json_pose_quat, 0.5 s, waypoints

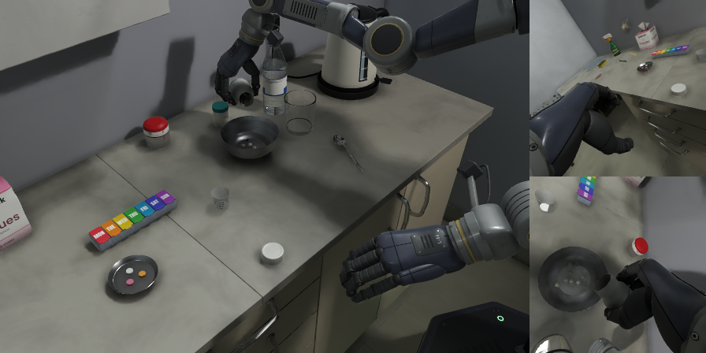R 573 -572 875, -20 -7 -98, 98 7 -21, 41, tips 16 19 124, 22 74 125, 4 75 125, -12 76 122, -28 88 110. L 507 30 897, 31 -21 -93, -94 10 -33, 65, tips 15 -7 125, 21 -86 126, 3 -87 126, -12 -87 122, -28 -89 109. Camera 765 431 1475, -18 -74 -64, -97 25 -2
{"right": {"position": [0.573, -0.572, 0.875], "rotation": [0.052, -0.676, -0.729, 0.094], "gripper": 0.041, "thumb": [0.016, 0.019, 0.124], "index": [0.022, 0.074, 0.125], "middle": [0.004, 0.075, 0.125], "ring": [-0.012, 0.076, 0.122], "little": [-0.028, 0.088, 0.110]}, "left": {"position": [0.507, 0.030, 0.897], "rotation": [0.047, -0.645, 0.740, -0.184], "gripper": 0.065, "thumb": [0.015, -0.007, 0.125], "index": [0.021, -0.086, 0.126], "middle": [0.003, -0.087, 0.126], "ring": [-0.012, -0.087, 0.122], "little": [-0.028, -0.089, 0.109]}}

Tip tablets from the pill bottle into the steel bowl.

{"right": {"position": [0.554, -0.525, 0.896], "rotation": [0.123, -0.738, -0.655, -0.101], "gripper": 0.026, "thumb": [0.019, 0.063, 0.107], "index": [0.021, 0.049, 0.118], "middle": [0.004, 0.060, 0.121], "ring": [-0.012, 0.070, 0.121]}, "left": {"position": [0.508, 0.031, 0.897], "thumb": [0.016, -0.007, 0.125], "middle": [0.003, -0.088, 0.126], "ring": [-0.012, -0.086, 0.122], "little": [-0.028, -0.089, 0.110]}}
